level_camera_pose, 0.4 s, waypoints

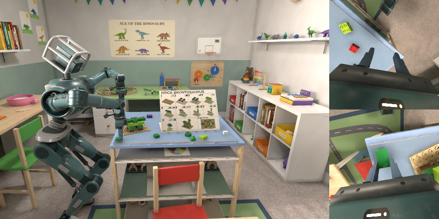R -273 541 1128, 0 100 0, -13 0 99, 30. L -355 453 1575, -1 100 0, -51 0 86, 54. Base. Camera 584, 0 31 95, 100 0 0
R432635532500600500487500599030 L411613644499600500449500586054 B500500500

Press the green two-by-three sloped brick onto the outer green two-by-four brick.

R434623536500600499438501579000
